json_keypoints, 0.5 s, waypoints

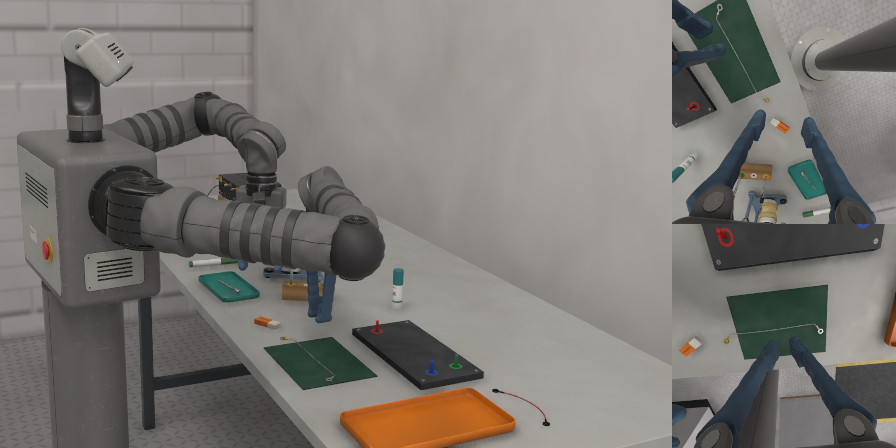R 412 -207 961, 0 0 -100, -6 -100 0, 18. L 365 -39 1024, -2 -2 -100, -78 63 0, 58. Camera -436 -1608 1585, 51 82 -26, 85 -53 3
{"right": {"points": [412.1, -206.4, 1080.6, 412.9, -187.6, 960.5, 410.6, -225.5, 960.6]}, "left": {"points": [366.8, -36.3, 1143.9, 334.7, -14.5, 1023.9, 394.9, -63.6, 1024.0]}}

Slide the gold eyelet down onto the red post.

{"right": {"points": [411.8, -206.5, 1061.8, 412.9, -187.6, 941.8, 410.5, -225.5, 941.8]}, "left": {"points": [326.2, -34.0, 1101.0, 309.1, -46.2, 981.2, 347.1, -34.7, 981.1]}}
